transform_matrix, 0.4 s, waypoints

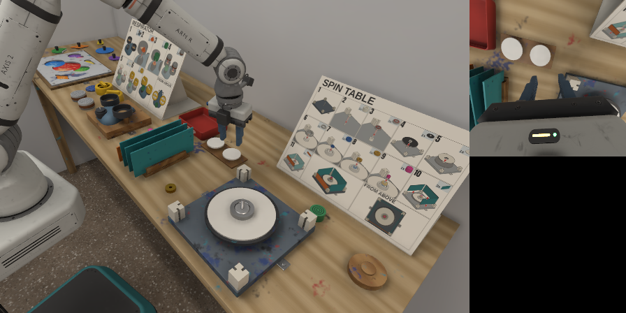R 522 -315 960, 11 1 -99, 10 -99 0, 42. Base. Camera -61 -725 1443, 66 44 -61, 58 -81 4
matrix: 0.989 0.100 0.111 0.522 0.099 -0.995 0.015 -0.315 0.112 -0.004 -0.994 0.960; gripper: 0.042
base: 0.000 0.000 0.000

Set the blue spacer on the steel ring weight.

matrix: 0.924 0.332 0.190 0.636 0.325 -0.943 0.070 -0.220 0.202 -0.003 -0.979 0.942
